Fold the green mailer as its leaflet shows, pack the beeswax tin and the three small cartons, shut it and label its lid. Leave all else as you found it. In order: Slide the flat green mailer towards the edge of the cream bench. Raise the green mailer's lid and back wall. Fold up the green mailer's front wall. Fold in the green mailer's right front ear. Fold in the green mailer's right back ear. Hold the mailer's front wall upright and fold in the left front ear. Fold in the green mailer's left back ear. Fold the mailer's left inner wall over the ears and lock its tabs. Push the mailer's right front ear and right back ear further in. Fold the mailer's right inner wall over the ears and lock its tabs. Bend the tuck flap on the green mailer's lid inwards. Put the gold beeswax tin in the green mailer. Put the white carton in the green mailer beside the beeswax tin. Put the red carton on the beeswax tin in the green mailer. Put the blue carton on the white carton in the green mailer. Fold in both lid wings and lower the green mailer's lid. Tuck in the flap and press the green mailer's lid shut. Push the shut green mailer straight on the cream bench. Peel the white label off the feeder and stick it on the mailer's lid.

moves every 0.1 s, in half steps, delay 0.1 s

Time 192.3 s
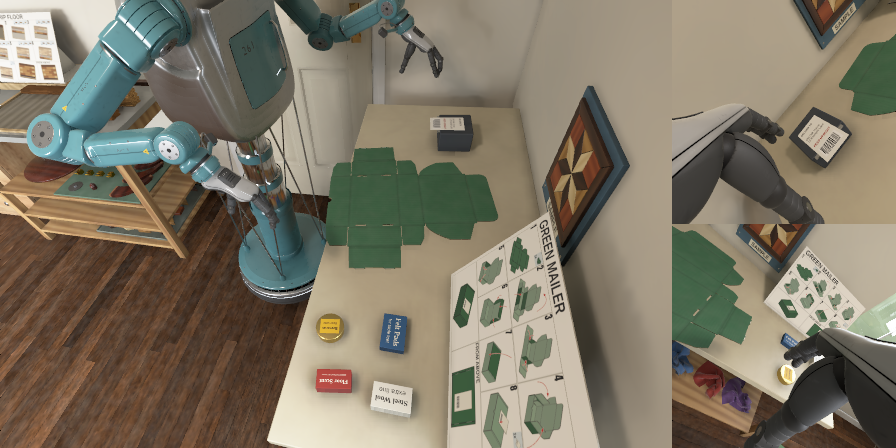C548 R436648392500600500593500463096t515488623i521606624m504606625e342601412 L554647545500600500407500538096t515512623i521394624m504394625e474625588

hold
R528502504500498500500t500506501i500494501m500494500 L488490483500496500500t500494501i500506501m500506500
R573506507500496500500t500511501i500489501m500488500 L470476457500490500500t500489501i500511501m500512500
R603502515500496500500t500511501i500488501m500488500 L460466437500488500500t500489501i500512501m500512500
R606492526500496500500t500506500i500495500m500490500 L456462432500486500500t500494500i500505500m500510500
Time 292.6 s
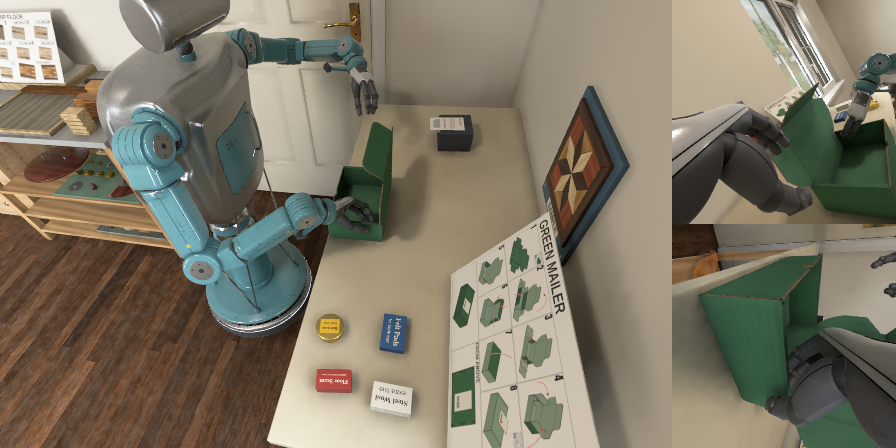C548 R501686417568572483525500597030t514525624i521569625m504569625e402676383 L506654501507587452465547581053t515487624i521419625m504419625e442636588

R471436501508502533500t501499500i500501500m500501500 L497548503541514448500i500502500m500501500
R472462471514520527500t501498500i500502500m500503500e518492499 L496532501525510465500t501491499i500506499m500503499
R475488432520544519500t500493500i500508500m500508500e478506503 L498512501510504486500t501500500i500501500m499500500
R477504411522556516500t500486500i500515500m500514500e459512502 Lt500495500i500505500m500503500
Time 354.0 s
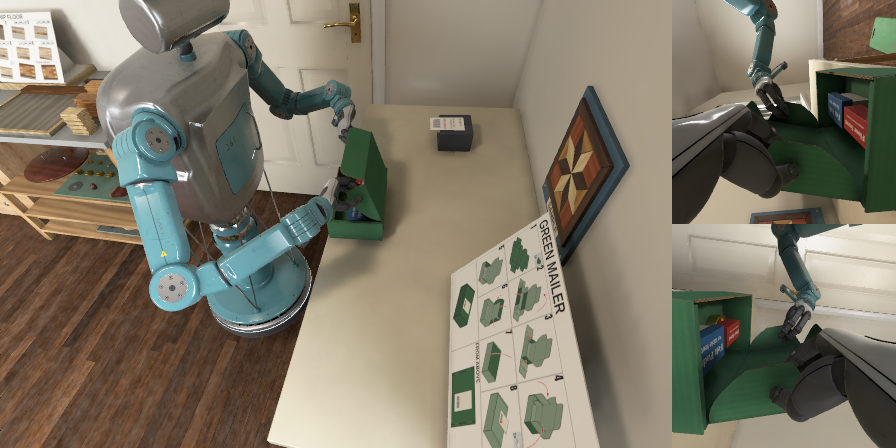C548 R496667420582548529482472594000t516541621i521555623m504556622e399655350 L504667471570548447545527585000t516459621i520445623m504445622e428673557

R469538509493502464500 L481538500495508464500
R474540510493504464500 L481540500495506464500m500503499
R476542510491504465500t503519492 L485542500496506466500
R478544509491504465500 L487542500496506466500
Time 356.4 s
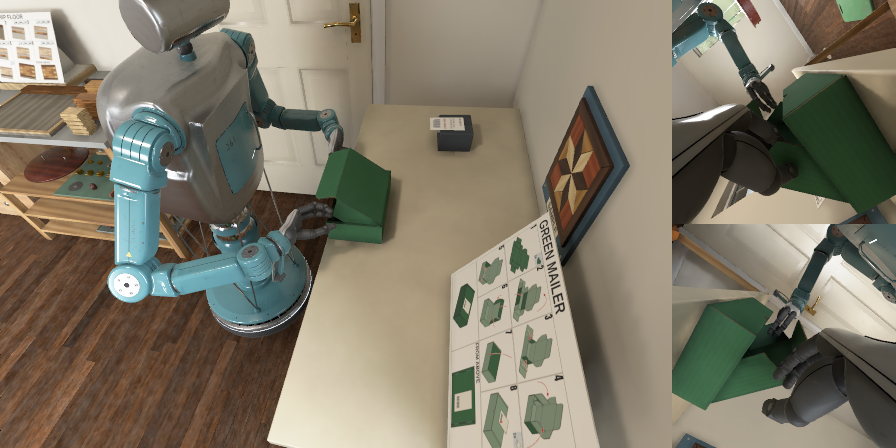C548 R481671405597517518484488598025t515527625i522567626m504566625e371664361 L498679472579509440559509580000t515459622i522447624m505445624e413676552

R521480494509520531500t500486499i500513499m500514500e530442428
R513488500509520529500t500483500i499517500m500515500e529440437
R511488501508518527500t500482500i499518500m500517500e534442446 Lt504479491
R509486503511518530500t500483500i500517500m500517500e528478477
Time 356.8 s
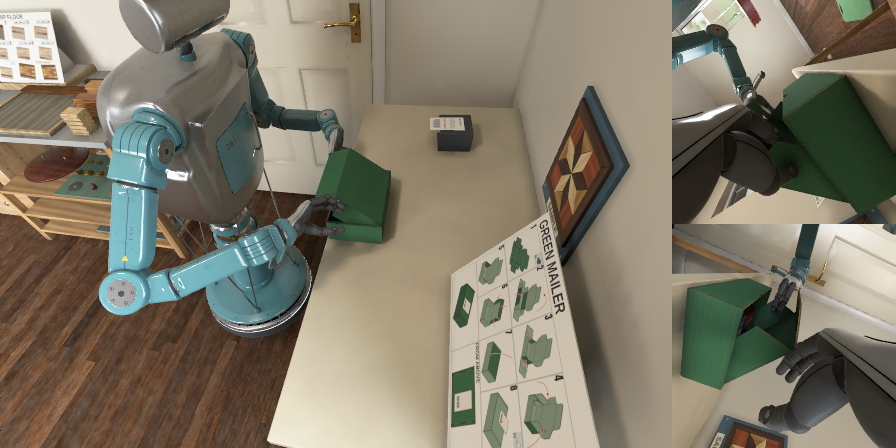C548 R486667403593536505502481598054t515512625i521582626m504581626e377651347 L498679472579509440559509580000t515459622i522447624m505445624e413676552

R512486505513522536500e524526518
R515486502514526538500e531550539
R518486499513530544500i500502500e551552543
R523484499516534554500
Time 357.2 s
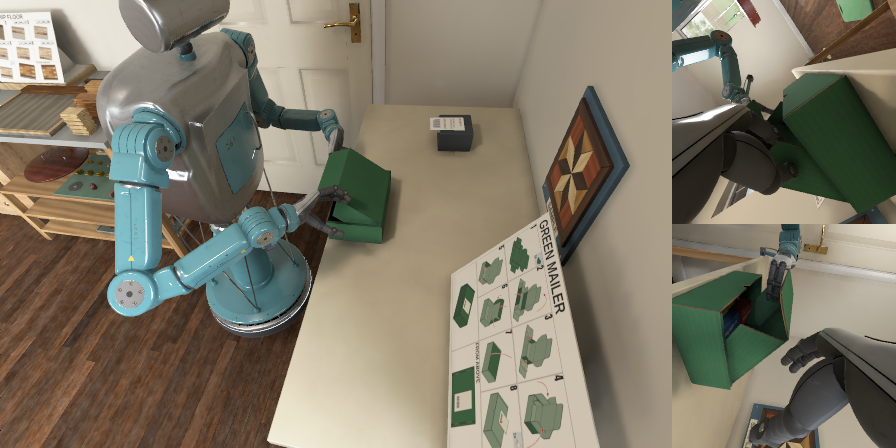C548 R488665403581559495523475594082t515498624i521595625m504596626e385659353 L498680472579509440559509580000t515459622i522447624m505445624e413676552

R525480501518538557500 L502502499
R525482501518540559500
R527484500518540559500
R529486499518538559500
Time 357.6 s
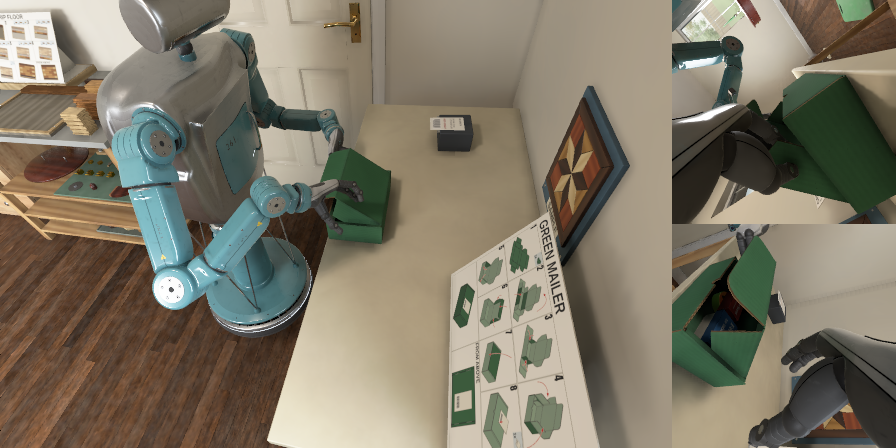C548 R492662403547587487557481580083t515498624i521596626m504596625e408661359 L498680472579509440559509580000t515459622i522447624m505445624e413676552

R530488503516538560500
R534492508514538560500 Lt505479490m500507496
R541500523508536560500
R546510542502534560500e604438548
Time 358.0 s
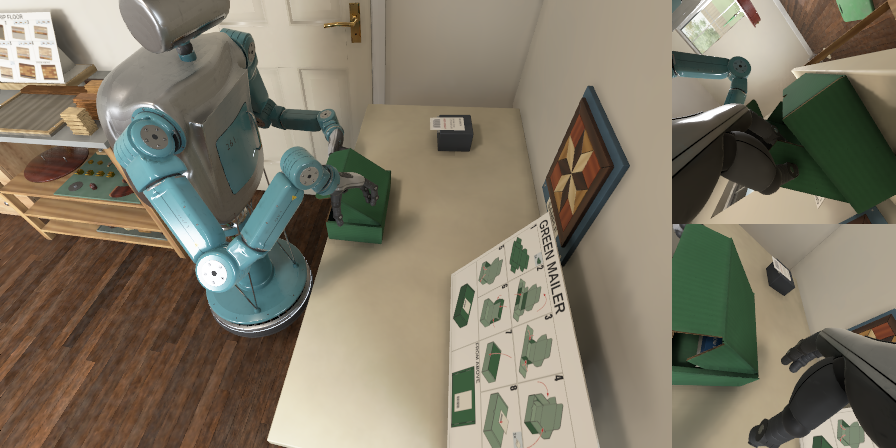C548 R497661404502600491581504559083t515498624i521596626m504596625e432653367 L498679472579509440559509580000t515459622i522447624m505445624e413676552

R554520559492530557500e601420549
R556530568485524553500e597410564
R550530566482520545500e584416577 Li498515493
R540526555486516536500e563428577
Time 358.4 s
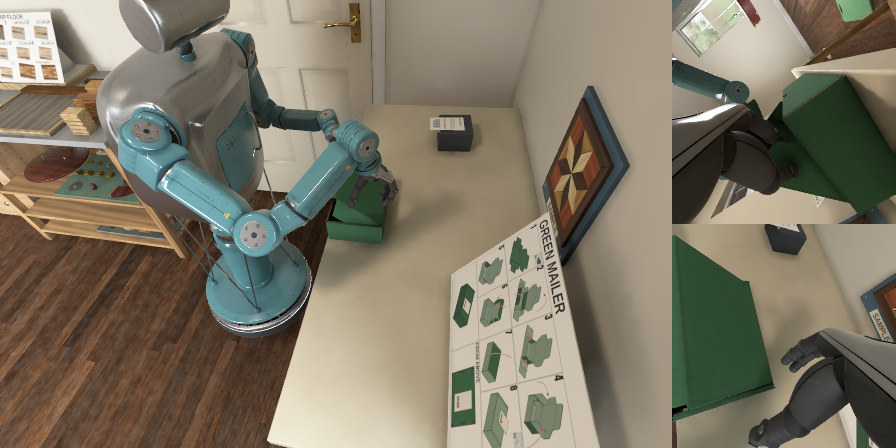C548 R507665417459590488581542540083t515498624i521596626m504596625e452635381 L498679472580509440559509580000t515459622i522447624m505445624e413676552

R533522546488514531500e550436581
R530524543489512526500e539442593
R518544545493508519500e523466583 Lt504479490i494515492
R505564544497504509500e508490560
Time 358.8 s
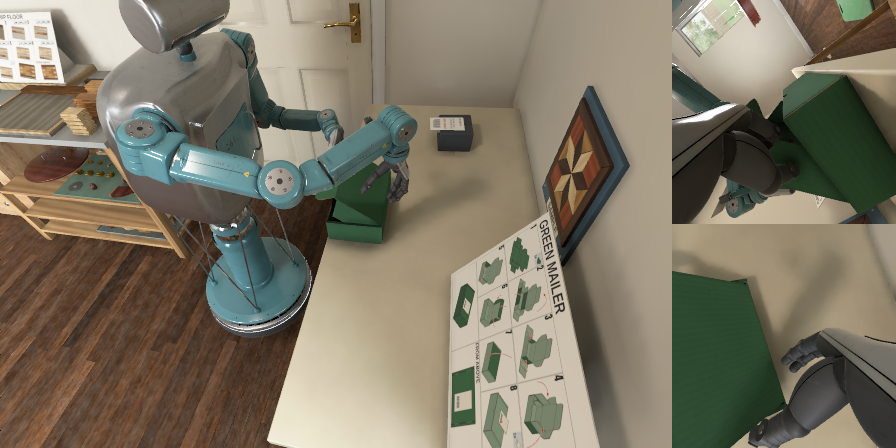C548 R512669427438577485572563528083t515498624i521596626m504596625e461623399 L498679472579509440559509580000t516459622i525447624m505445624e413676552

R497566530499502502500e501508529
R493554517e496516507 Lt507486495i502511496m500505498
R494532506e497514497 Lt507487495i503510496
Re499506496 Li503510496
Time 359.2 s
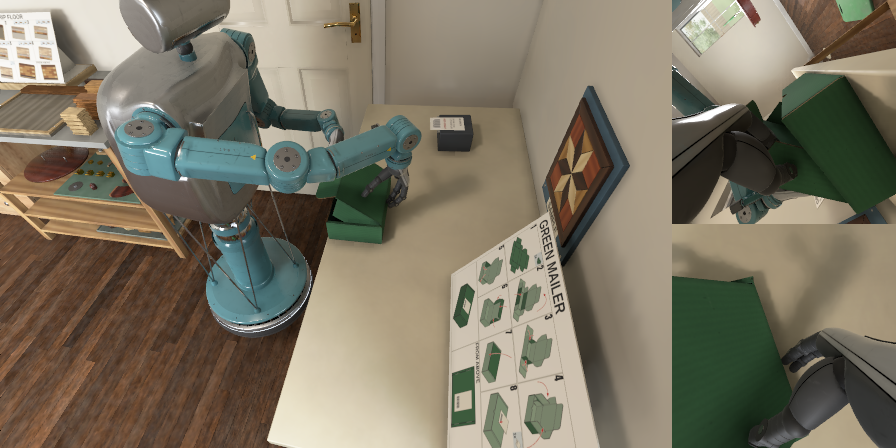C548 R511682433436575485571566526084t515498624i521597625m504596625e460625404 L498680472579510440559509580000t514459622i518446624m505444624e413676552

R500504500 Lt506484493i501512494m500506497
Lt506482492i500514493m500507496
Ri500498500 Lt506479491i499516492m500508496
Lt505484494i500512495m500506497
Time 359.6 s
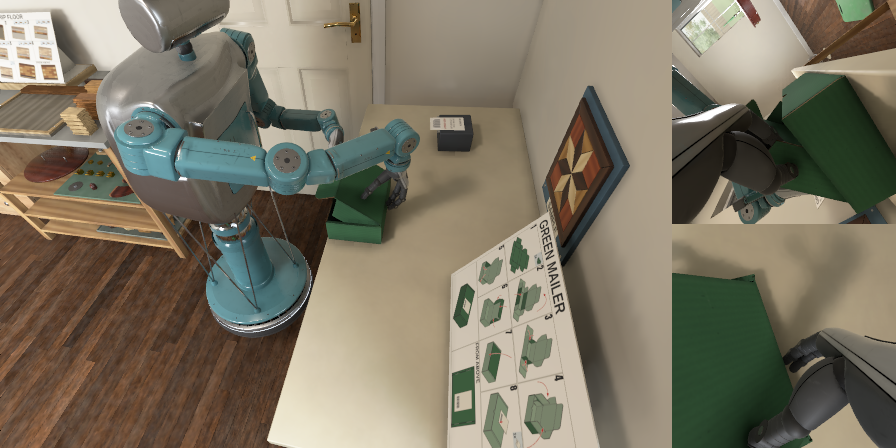C548 R512682433436576486571565526085t515496624i521597625m504596625e460625404 L498680472579510440559509580000t515458622i519446624m504445624e413676552

Ri501498500 Lt502495498i501505498m500502499
Rt501503501 Lt501501500i503500500m500499500
Lt501502500i501499500m500498500
Lt501502500i500498500m500498500
Lt501502500i500498500m500498500
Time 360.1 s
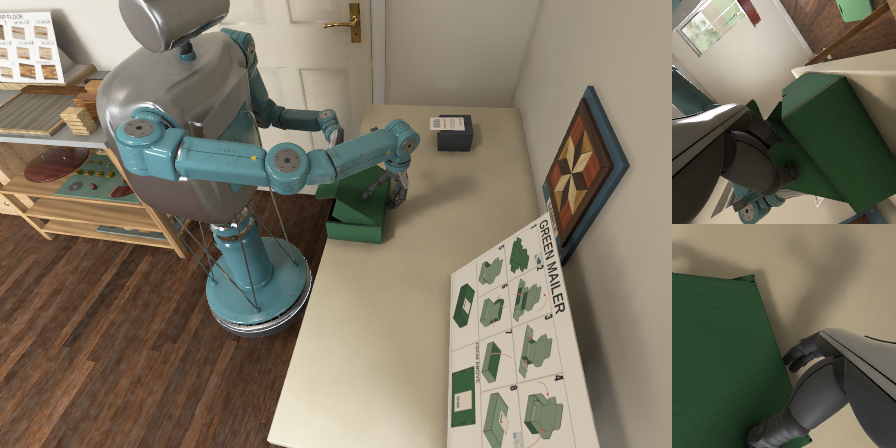C548 R512682433436575486571565526085t515496624i521596625m504596625e460625404 L498680472579510440559509580003t515461623i520444624m504442624e413676552

Rt501503500 Lt501507500i500494500m500494500
Lt500511501i501491501m500492501
Rt501504500
Lt500506502i501495501m500496501
Lt500503501i500497500
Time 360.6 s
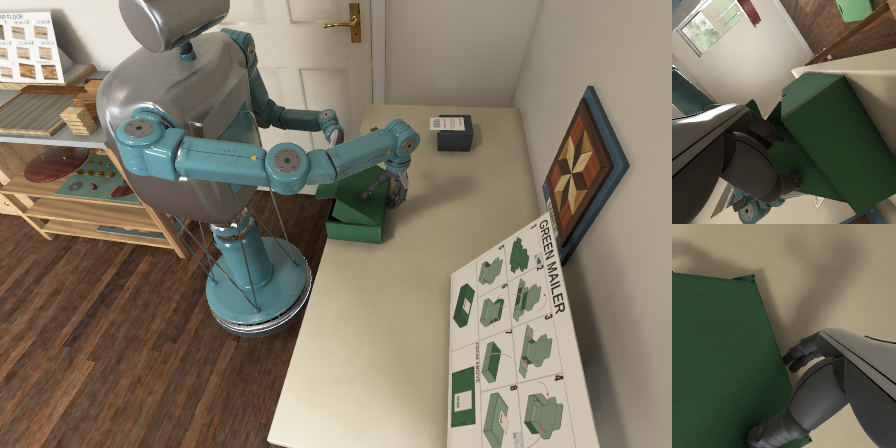C548 R512682433436575486571565526084t515497624i521596625m504596625e460625404 L498680472579510440559509580021t515471623i521435625m504435625e413676552

Rt500504501
Ri500498501 L496500501i500499500
L473496506
L446492514
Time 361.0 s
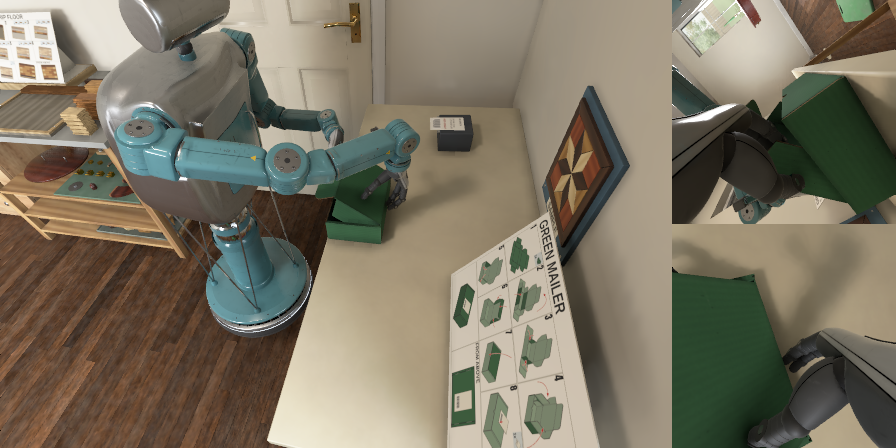C548 R512682433436575486571565526084t515497624i521596626m504596625e460625404 L496680473579510440559509580024t515473624i521433625m504434625e411676553

L427490520
L418488521499500502500
Ri500498500 L421482516490500514500
L429476507478502530500t500498500i500502500m500503500
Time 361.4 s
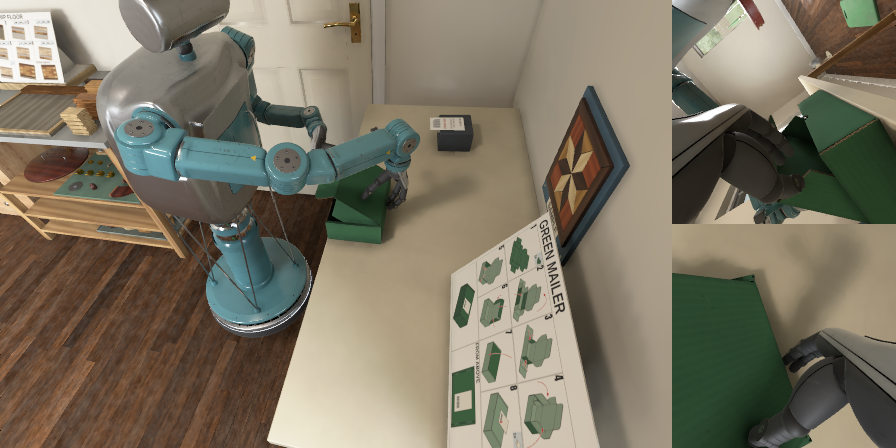C548 R512682433436575486571565526084t515498624i521596626m504596625e460625404 L480677477579512440559513580024t515473624i521433625m504434625e395671558

L453474496467502543500t500495500i500504500m500505500
L474474485460502554500i500504500
L486474481455500558500t500496500i500505500m500505500
L488476481455500560500t500496500i500505500m500505500e487504483
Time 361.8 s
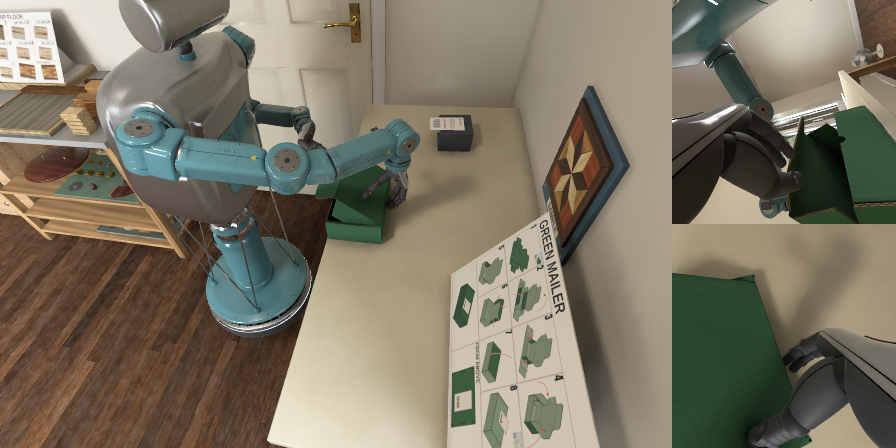C548 R512682433436575486571565526084t515498624i521596625m504596625e460625404 L472671474572523435546554570015t515468624i521437625m504439625e388670556

Rt501504500 L488476481457500559500i500505500m500505500e488502487
L488476481457502557500t500496500i500505500m500505500
L488476481457502557500t500496500i500505500m500505500
L488476481457500559500t500496500i500505500m500505500
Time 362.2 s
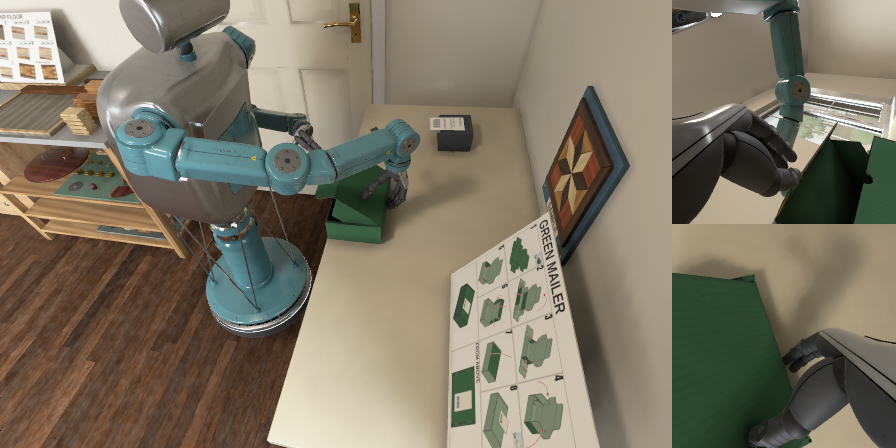C548 R512682433436575486571565526083t515498624i521596625m504596625e460625404 L469667470560530426515587547005t515464624i521443625m504445625e385670552

L490476476457500559500t500496500i500505500m500505500
Rt501503501 L494478468458500555500t500496500i500505500e486504475
L503484455467500543500t500496500
L512490442478500530500t500498500i500502500
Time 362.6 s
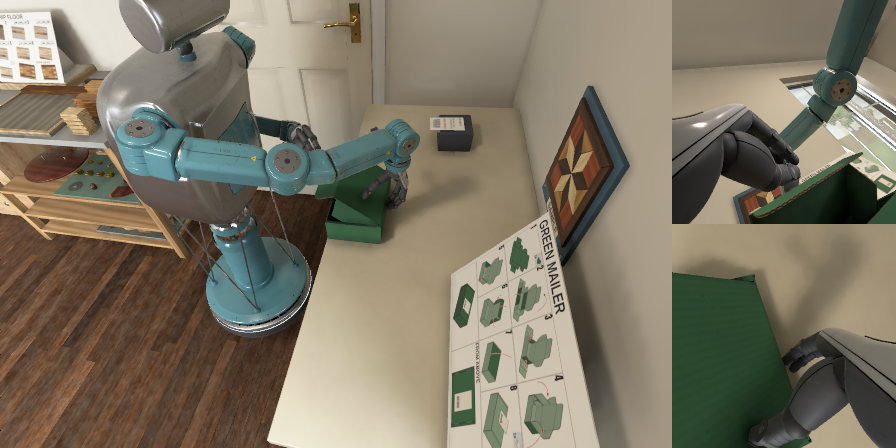C548 R511682433436575485571565526083t515498624i521596625m504596625e460625403 L468662463548529417478595520000t515460624i521448626m504450625e382671547

L522494422488500514500t501492498i499507498m500503499
L528498414t502485494i499511495m500505497
L522500441t502484494i499511495
Ri501499500 L508500479t501492497i500506497m500501499
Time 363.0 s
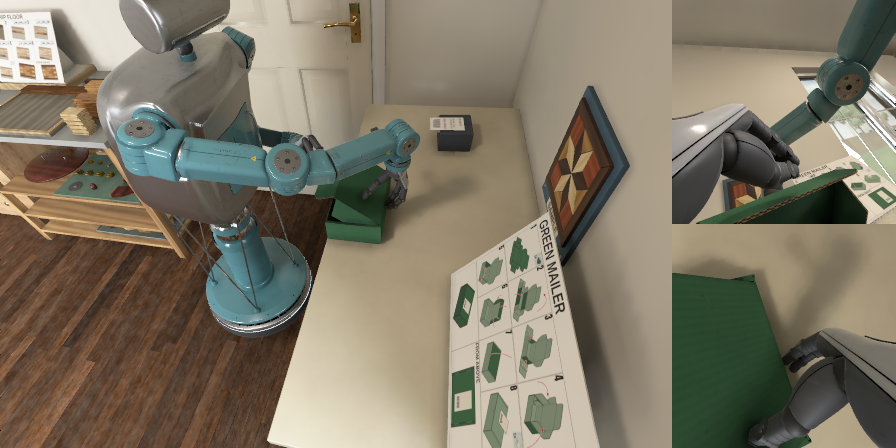C548 R512682433436575486571565526083t515498625i521596625m504596625e460625403 L472662447546527415472595515000t515457624i521450625m504452624e390677536

L499500498t501498499i500502499m500499500
Lt500499499
Rt501502500 L500504500
R496502495499498502500 L504520501500502500500
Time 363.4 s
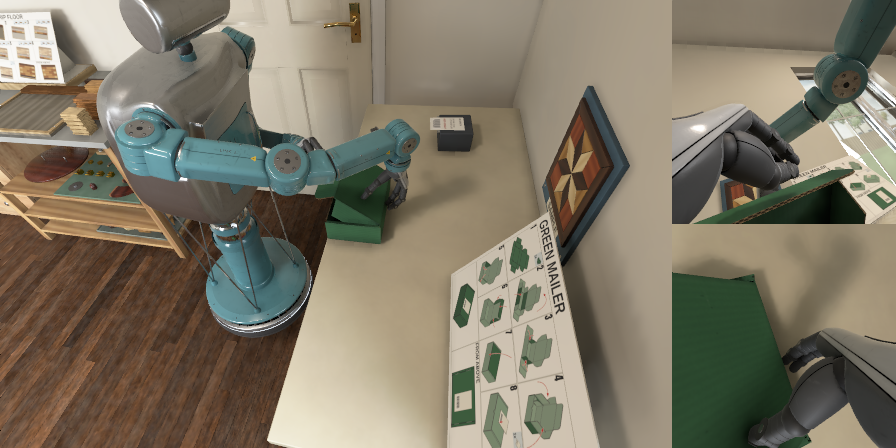C548 R512682433436575486571565526083t515498625i522596625m504596625e460625403 L472662447546527415472595515000t515458624i522449625m504451624e390677536

R495504489499498504500i500499500 L509536501e503502491
R495504491499498502500 L510544499e502502487
R498502494 L510546499e498502480
Rt499500501 L512544498i500504499m500503500e501504477
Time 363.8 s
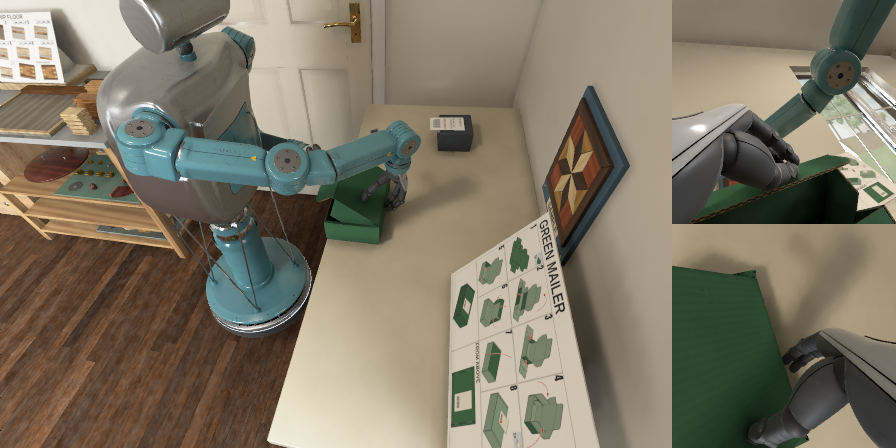C548 R511682431435574484569567527082t516500625i522596625m504596625e460625403 L474670447545527415472595515000t515458623i522449625m504450625e390677533

Rt499499500 L516544497
Rt499498500 L524542495i500503499m501501499
R500500500502500499500i499498501 L525540494i499502499
R498504499504504493500e495504462 L518528497m500499500
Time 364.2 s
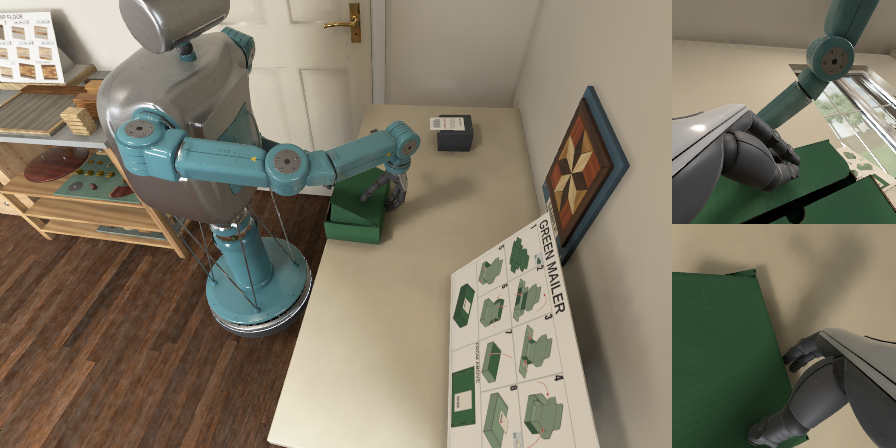C548 R511682431435574484570567527083t515498625i521597625m504596625e460626403 L478678446545527415472595515000t515459624i522450625m504451624e392679528

R492508500506508486500 L506516498
R487510500507510481500 L498510501
R489512499507510481500 L498510501
R489514499505508484500i501498500 L500506500
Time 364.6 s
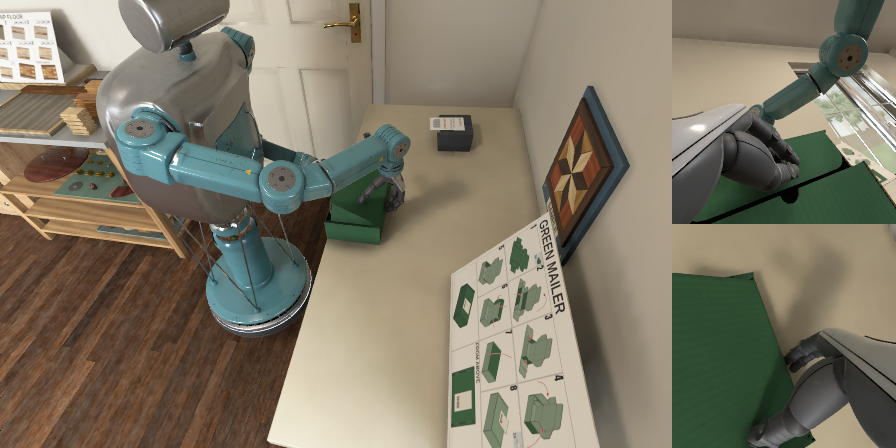C548 R510684431444583491579556525084t515497625i520596626m504596625e457629390 L478682446545527415472595515000t514459624i521449625m504452624e392678527

R489516499505506484500i501498500 Lm500499501
R491514499t501501500
R494512500i501499500
hold
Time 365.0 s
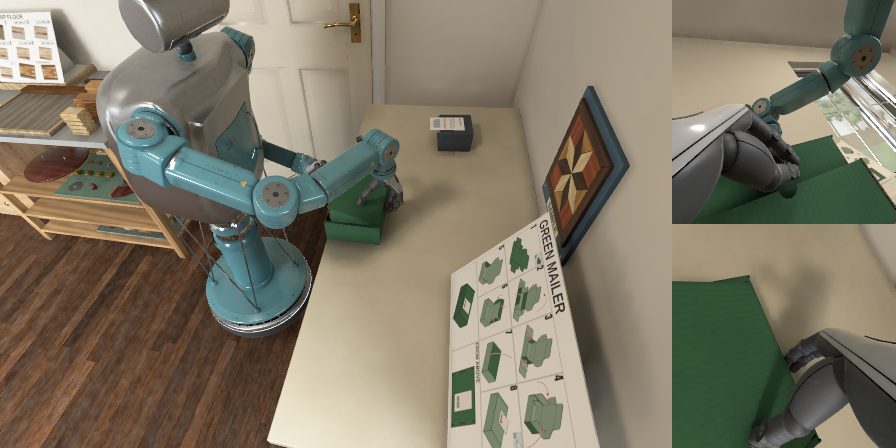C548 R509685431450586495583550523084t514497624i521595625m504596625e455632385 L477682446545527415472595515000t515459624i521449625m504454623e392678527

Ri501500500
R494510500501500498500t502502500 L500496500
R491514497503504491500i501500500 L476500505500502500500i500503499
R490518495504508486500 L455510510502504499500
R491520497504506484500t502502501 L461546508t501497499e480494502
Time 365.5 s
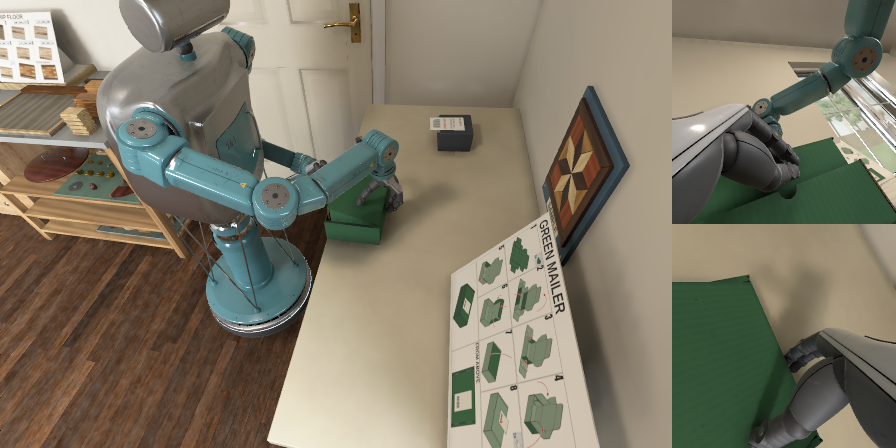C548 R509686431452588497585547522084t515497624i522595625m504596625e453634381 L474683447545528415471595516000t515459624i522449625m504452625e388677528

R496520499503504489500 L482576503500502500500e504502486
R498524499502502493500 L498556501
R498522499501500496500 L500520500
R498516501
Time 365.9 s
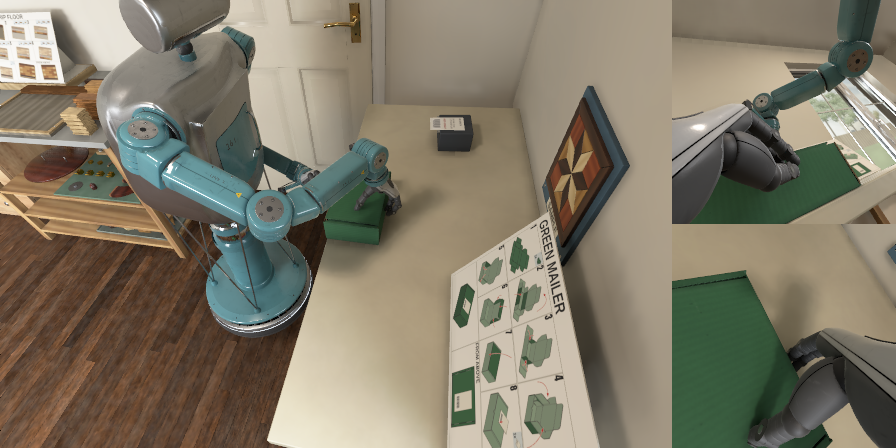C548 R508690431458591500589541521084t516497624i522595625m504596625e451637379 L471693448544527414472595516000t515459624i522449625m504451625e389677526

R499504498i499500501 L504500499
R498466494501500496500t501503501i499500500 L521502494e524508503
R496426487501498491500i499500500 L540502488e545514505
R477416465503494476500t500501500 L548502485e552514499
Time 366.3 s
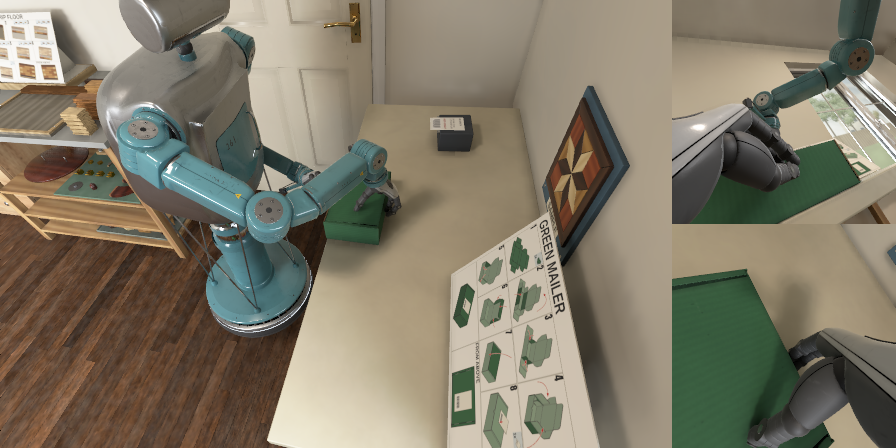C548 R508685430460592500590539521082t516498625i521596626m504596625e450634376 L473694447543528414472595516000t515459624i522449625m504451625e393679526

R447432443505490463500t499499500 L544500493500500500500t500497499e541510496
R427442432509486455500t499499499 L505482517e498500520
R419448433509482455500i502489503e386490380 L470456545
R421448432507482454500i503490502 L466434561
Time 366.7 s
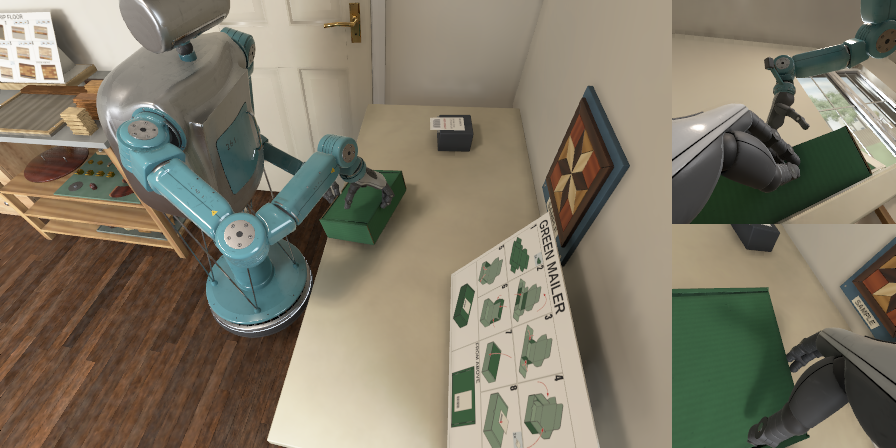C548 R498671418488599502595511529084t516498625i520599625m504596625e432633352 L477692449543528414472595516000t515460624i522450625m504452624e394679531

R430450434506486456500i501498500 L484424563
R456472457504492474500i501501500 L505420563
L516422558
R502500499500498500500 L513452536
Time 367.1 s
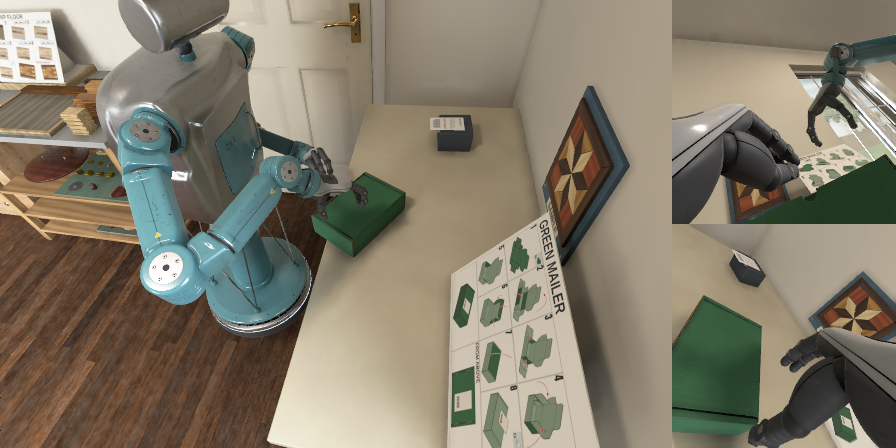C548 R487663408513599505592486537083t515498624i521595626m504596625e413629340 L475675462543528414472594517000t515459624i522450625m504451625e390675545

L505482511
L500498500
hold
R497504497502502501500 L506502506500498500500i499502499
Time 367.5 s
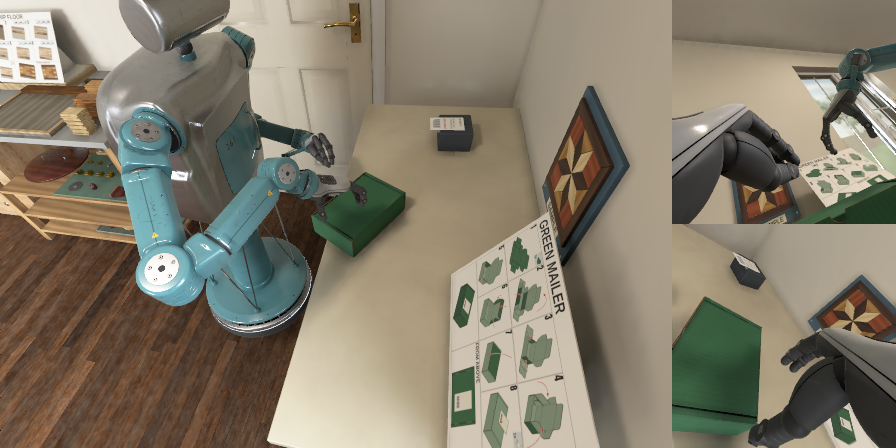C548 R487663408513599505592486537083t515498624i521595626m504596625e413629340 L476671465543528414472595516000t515459624i522450625m504451625e390674546

R471524480511508509500 L532504530504492501500t500502500i500497500m500495500
R445546463520516517500 L558504553509484503500t500511501i500488502m500489501
R433558453523520522500 L572504566510480505500t500518501i501483501m500478503
R433560453523520522500 L575506569509478503500i499485500m500484500e528500525
